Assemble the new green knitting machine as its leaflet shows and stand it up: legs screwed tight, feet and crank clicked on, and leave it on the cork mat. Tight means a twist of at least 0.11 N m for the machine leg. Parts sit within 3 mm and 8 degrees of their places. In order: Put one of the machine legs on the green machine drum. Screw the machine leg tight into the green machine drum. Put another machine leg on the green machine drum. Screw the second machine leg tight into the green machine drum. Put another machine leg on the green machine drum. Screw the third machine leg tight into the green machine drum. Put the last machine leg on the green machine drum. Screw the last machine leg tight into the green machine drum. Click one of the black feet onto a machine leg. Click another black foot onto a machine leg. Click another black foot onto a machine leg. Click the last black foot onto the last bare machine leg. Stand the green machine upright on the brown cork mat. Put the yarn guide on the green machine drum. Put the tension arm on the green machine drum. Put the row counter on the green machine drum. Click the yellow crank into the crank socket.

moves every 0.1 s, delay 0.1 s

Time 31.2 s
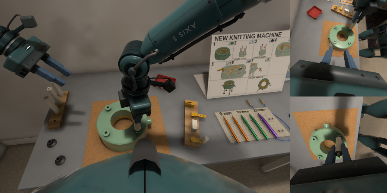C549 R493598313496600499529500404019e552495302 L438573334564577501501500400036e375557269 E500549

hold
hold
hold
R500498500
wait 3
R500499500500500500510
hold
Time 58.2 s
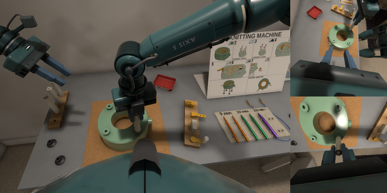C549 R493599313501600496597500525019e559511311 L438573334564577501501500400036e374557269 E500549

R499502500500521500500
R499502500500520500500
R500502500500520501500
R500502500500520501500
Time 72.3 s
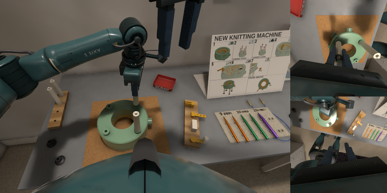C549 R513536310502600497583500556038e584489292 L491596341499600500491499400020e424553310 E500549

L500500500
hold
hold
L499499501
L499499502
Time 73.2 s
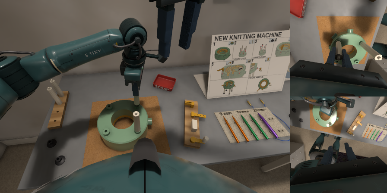C549 R513536310502600497583500556038e584489292 L491596342501600500492500400020e424554310 E500549

L500504500
L500504499500504500500
L500504499499524500500
L500503499499545501500
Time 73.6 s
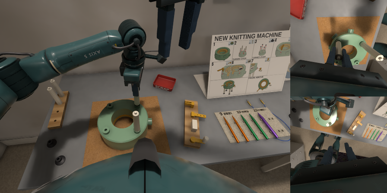C549 R513536310502600497583500556038e584489292 L491597342502600501486501401020e423554310 E500549

L499503499499556501500
L499503499499560501500
L499503499499560501500
L499503499499559501500
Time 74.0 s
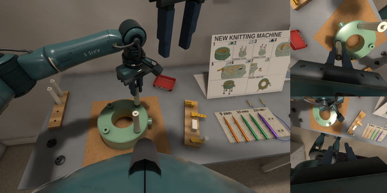C549 R513536310502600497583500556038e584489292 L491597342502600500419501442020e423552310 E500549

L499503500499560501500
L499503500499561501500
L499503500499560501500
L499503500499560501500
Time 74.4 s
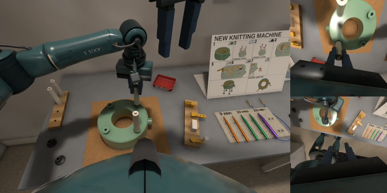C549 R513536310502600497583500556038e584489292 L491597342501600500403501525020e423550311 E500549

L500503500499559501500
L500503500499560501500
L500503500499560501500
L500503500499559501500
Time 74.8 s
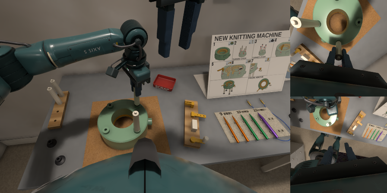C549 R513536310502600497583500556038e584489292 L491597342500600500455499589020e423548311 E500549

L500503500499560501500
L500503500499560500500
L500503500498559500500
L500503499499560501500
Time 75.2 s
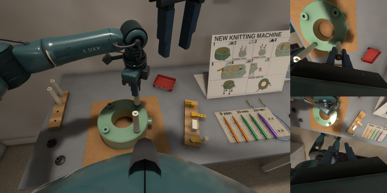C549 R513536310502600497583500556038e584489292 L491597342500600502539499592020e423546311 E500549

L500503499499560501500
L500503499498561501500
L500503499498561501500
L500503499498559501500
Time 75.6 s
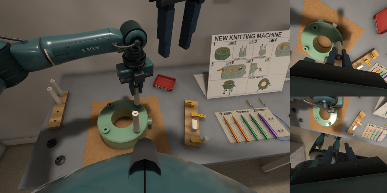C549 R513536310502600497583500556038e584489292 L491597342501600502595499530020e422545311 E500549

L500503499498559501500
L500503499498559501500
L500503499498560501500
L499503499498555501500
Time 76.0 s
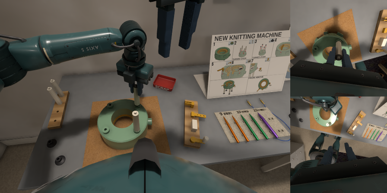C549 R513536310502600497583500556038e584489292 L491597342501600502585500447020e422544311 E500549

L499503499499536501500
L499503499499514501500
L499503499499503501500
hold
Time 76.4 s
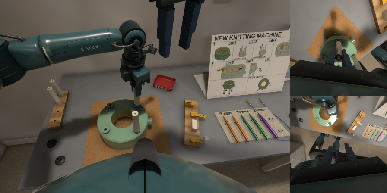C549 R513536310502600497583500556038e584489292 L491598342502600501556500417020e422543311 E500549

L500500500500500500500
hold
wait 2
L500500500500500500510
hold
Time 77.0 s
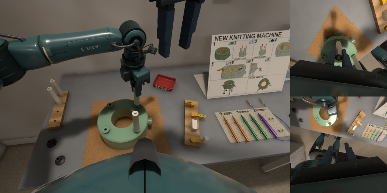C549 R513536310502600497583500556038e584489292 L491598342502600501556500417020e422543311 E500549

hold
hold
L500500500500498500500
L500501500499482501500
L499501500499460501500
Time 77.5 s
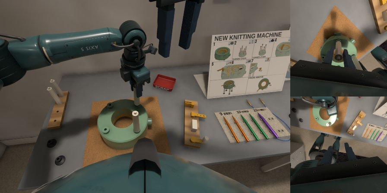C549 R513536310502600497583500556038e584489292 L491597342502600501556500417030e422543311 E500549

L499501500500447501500
L499501499501444501500
L500500499501444500500
L501500499501443500500
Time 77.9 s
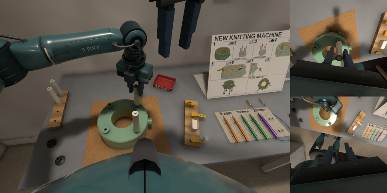C549 R513536310502600497583500556038e584489292 L491598342500600501596500471030e422544311 E500549

L500500500501442500500
L500500500500443501500
L500500500500444501500
L500500500501444500500
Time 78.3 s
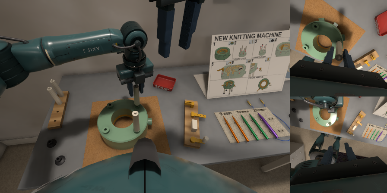C549 R513536310502600497583500556038e584489292 L491598342499600501585500552030e423545311 E500549

L500500500501443500500
L499500500501443501500
L500500500501443501500
L500500500501443500500
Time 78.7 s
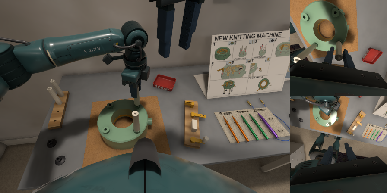C549 R513536310502600497583500556038e584489292 L491598342499600500520500598030e423546311 E500549

L500500499501443500500
L500500499500443501500
L501500500500443501500
L501500500501443500500
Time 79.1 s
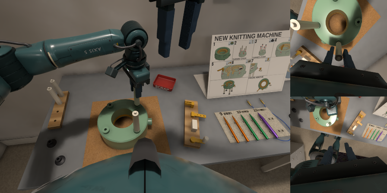C549 R513536310502600497583500556038e584489292 L491598342499600499441500581030e424548311 E500549

L500500500501443500500
L499501500501443501500
L500501500501443501500
L501500500501443501500
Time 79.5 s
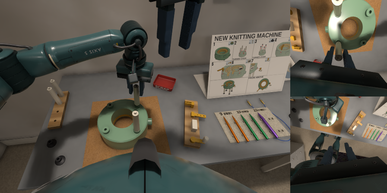C549 R513536310502600497583500556038e584489292 L491598342500600499401500511030e423550311 E500549

L500499500500443500500
L500500500500443500500
L500500500501443501500
L500500500501443501500
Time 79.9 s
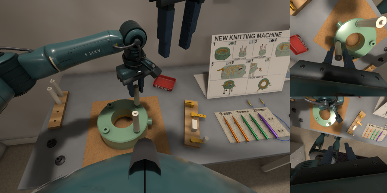C549 R513536310502600497583500556038e584489292 L491598342501600499425500434030e423552310 E500549

L500500500500443501500
L500500500500445500500
L501500500501462500500
hold
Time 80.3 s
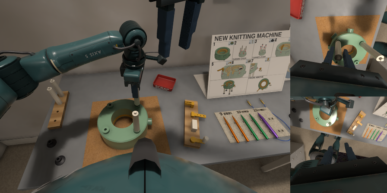C549 R513536310502600497583500556038e584489292 L491598342501600500498500400030e424554310 E500549

L500500500500497500500
hold
L500500500500500500482
hold
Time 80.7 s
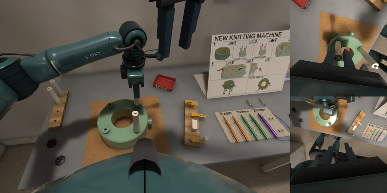C549 R513536310502600497583500556038e584489292 L491598342501600500512500401030e423554310 E500549

L500500500
hold
L500500500499502500500
L500500500499520500500
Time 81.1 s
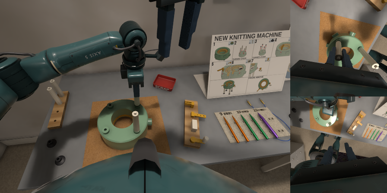C549 R513536310502600497583500556038e584489292 L491598342501600500512500401020e423554310 E500549

L500500500499544500500
L499500500499558500500
L499500499499560500500
L499500499498560500500
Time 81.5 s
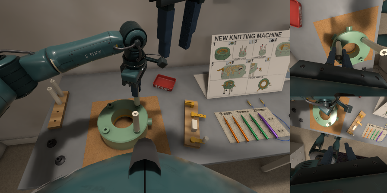C549 R513536310502600497583500556038e584489292 L491598342501600500460501408020e423553310 E500549

L499500500498561500500
L500500500498561500500
L500501500498561500500
L500501500498561500500
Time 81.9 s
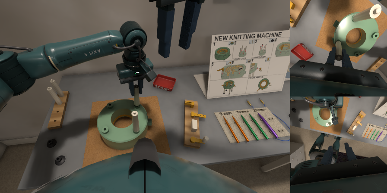C549 R513536310502600497583500556038e584489292 L491598342500600500401500484020e423550311 E500549

L499501500498561500500
L499501500499561500500
L499500500499561500500
L500500500499561500500
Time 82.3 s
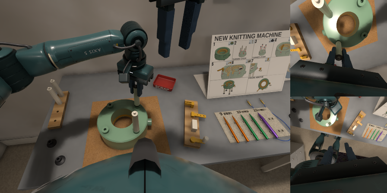C549 R513536310502600497583500556038e584489292 L491598342500600500418500558020e423548311 E500549

L500500501499561500500
L500500500499561500500
L500500500499561501500
L500500500498561501500
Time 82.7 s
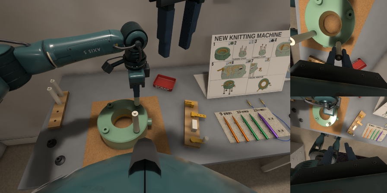C549 R513536310502600497583500556038e584489292 L491598342500600501494499600020e423547311 E500549

L500500500498562500500
L500500500498562500500
L500500500499561500500
L500500500498560500500
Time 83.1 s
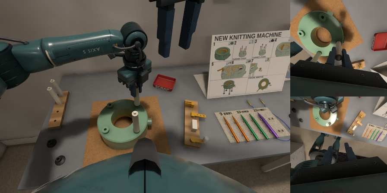C549 R513536310502600497583500556038e584489292 L491598342500600502574499567020e422545311 E500549

L500500500498561501500
L500500500499562500500
L500500500499562500500
L500500499498561501500
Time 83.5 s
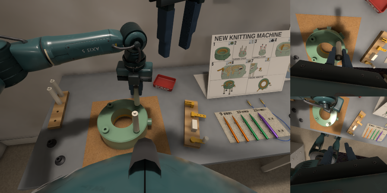C549 R513536310502600497583500556038e584489292 L491598342501600502599499485020e422544311 E500549

L500500499498558501500
L499500499499541500500
L499500500499517500500
L500500500
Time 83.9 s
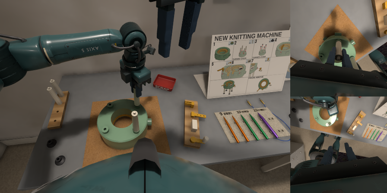C549 R513536310502600497583500556038e584489292 L491598342501600501559500419020e422544311 E500549

L500500500
L500500500499500500510
hold
hold
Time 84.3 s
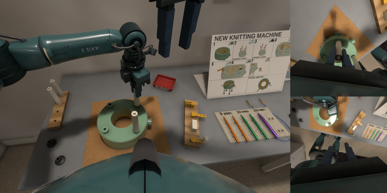C549 R513536310502600497583500556038e584489292 L491599342501600501556500417021e422544311 E500549

hold
L500500500500498500500
L500500500500480501500
L500500500501456501500
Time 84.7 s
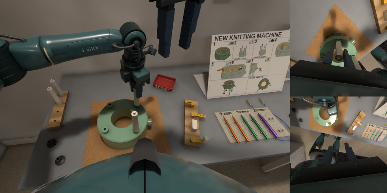C549 R513536310502600497583500556038e584489292 L491598342501600500557500418030e422544311 E500549

L500500500501442501500
L500500500501440500500
L500500500501439500500
L500501499500439500500
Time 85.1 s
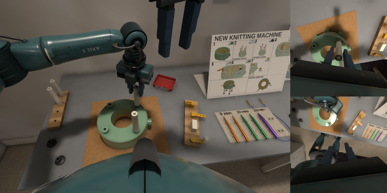C549 R513536310502600497583500556038e584489292 L491598342500600501598500478030e422544311 E500549

L500501499500439500500
L500500500501439501500
L500499500501439501500
L500500500501438501500
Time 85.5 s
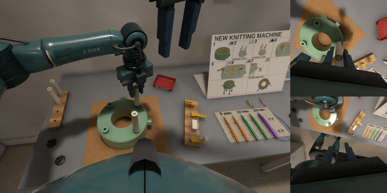C549 R513536310502600497583500556038e584489292 L491599342499600501579500562030e423546311 E500549

L499500500501438500500
L500500500501440500500
L500500500501440500500
L500500500500438501500
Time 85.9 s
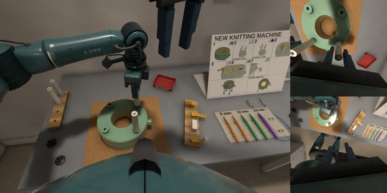C549 R513536310502600497583500556038e584489292 L491599342499600500501500600030e423547311 E500549

L500500500500438501500
L500500500501439501500
L500500500501439501500
L500500500501438500500
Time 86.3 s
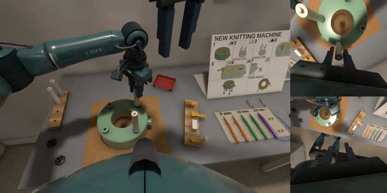C549 R513536310502600497583500556038e584489292 L491599342499600499423500564030e424548311 E500549

L500500500501440500500
L500500500501440501500
L500500500500440501500
L501500500500438501500
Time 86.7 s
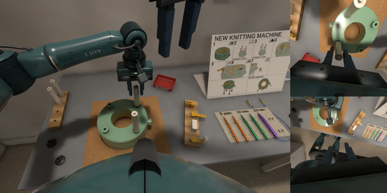C549 R513536310502600497583500556038e584489292 L491598342500600499402500480030e423550311 E500549

L500501500501439501500
L500500500501439501500
L500500500501440500500
L500500500501440500500
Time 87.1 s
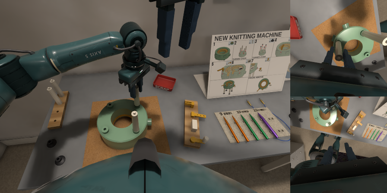C549 R513536310502600497583500556038e584489292 L491599342501600499455500411030e423553310 E500549

L500500500500459501500
L500500500500482500500
L501500500500497500500
hold
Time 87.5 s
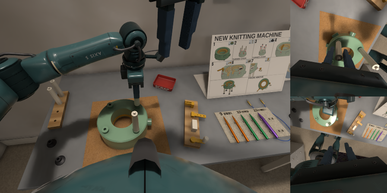C549 R513536310502600497583500556038e584489292 L491599342501600500513500401030e423554310 E500549

L500500500500500500482
L500500500500500500500
hold
hold
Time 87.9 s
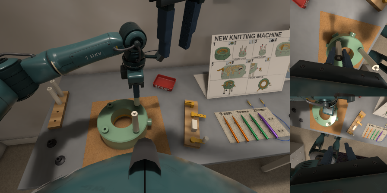C549 R513536310502600497583500556038e584489292 L491599342501600500513500401021e423554310 E500549

L500500500500502500500
L500500500500520500500
L500500499499544500500
L500500499499557499500
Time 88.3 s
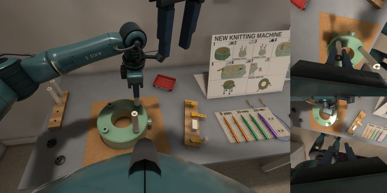C549 R513536310502600497583500556038e584489292 L491599342501600500501500400020e423554310 E500549

L500500500499560499500
L500500500498562500500
L500500500498560500500
L500500499498561500500
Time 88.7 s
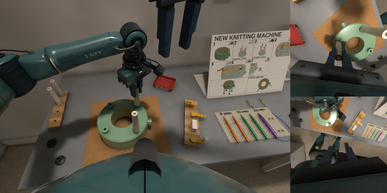C549 R513536310502600497583500556038e584489292 L491599342500600500425500434020e423552310 E500549

L499500499498561500500
L499500499498561500500
L500500499498561500500
L500500500498560500500
